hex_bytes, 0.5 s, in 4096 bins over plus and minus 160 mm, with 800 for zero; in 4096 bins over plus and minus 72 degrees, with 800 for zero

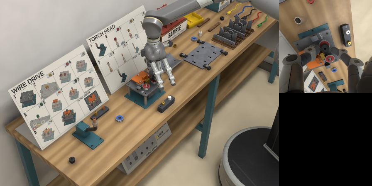R 75 1232 1478, 4 99 -9, 46 -10 -88, 28, tips 0 -27 176, 30 124 157, 0 25 178, -30 125 157. Base. Camera 2221, 0 68 74, 100 0 0

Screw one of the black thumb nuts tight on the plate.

8057FF81E7FC839619D00800800800800800800800800800800800800800800800
